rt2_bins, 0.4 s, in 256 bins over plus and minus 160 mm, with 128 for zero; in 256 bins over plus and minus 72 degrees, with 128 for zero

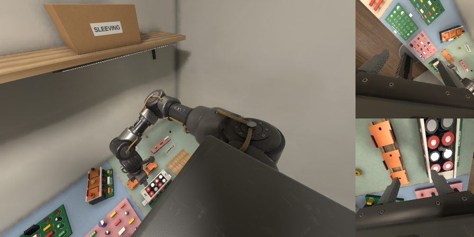R 406 -132 114, 0 0 -100, -100 10 0, 70. L 420 291 559, 0 0 -100, 50 -87 0, 110. Base. Head -52 44. Camera 100 -64 806, 44 -57 -69, -79 -61 0

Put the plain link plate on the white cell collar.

0 173 149 97 128 127 129 99 128 128 128 128 128 128 0 128 128 128 128 128
